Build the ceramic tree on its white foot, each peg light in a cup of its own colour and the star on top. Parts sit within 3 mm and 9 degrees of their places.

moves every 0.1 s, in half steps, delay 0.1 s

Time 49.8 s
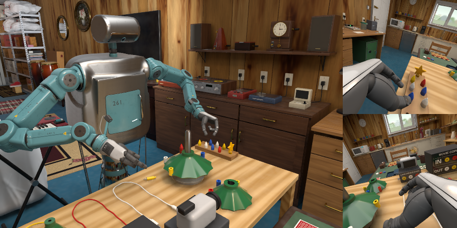C517 R470606449575557533541500409044t515506625i515587626m506544574e351585459 L547618543488557419401500514013t515473625i515434626m506457574e517566652

hold
hold
hold
L498508491
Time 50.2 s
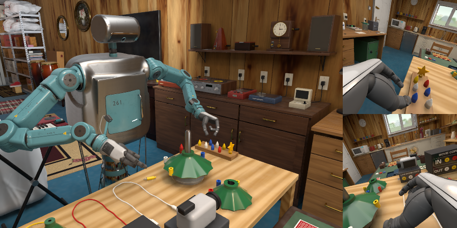C517 R470606449575557533541500409044t515506625i515587626m506544574e351585459 L548619544489557419401500514013t515473625i515434626m506457574e516566653

L495514481
L495520471
L495524466
L497522470
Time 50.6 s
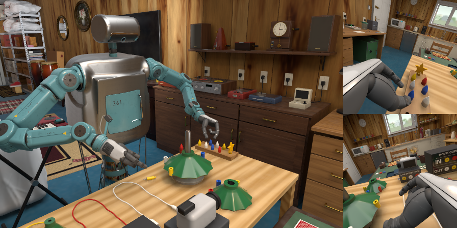C517 R470606449575557533541500409044t515506625i515587626m506544574e351585459 L547622540489557419401500514013t515473625i515434626m506457574e516571650

L496518475
L495514481
L496508485
L498504491
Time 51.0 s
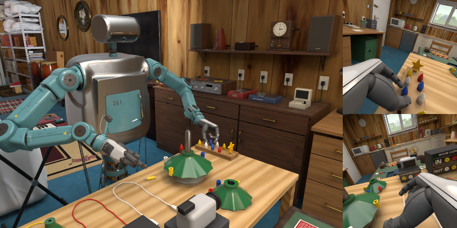C517 R470606449575557533541500409044t515506625i515587626m506544574e351585459 L546626535489557419401500514013t515473625i515434626m506457574e516579646

L500502497
hold
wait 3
Lt500494500i500506500
hold
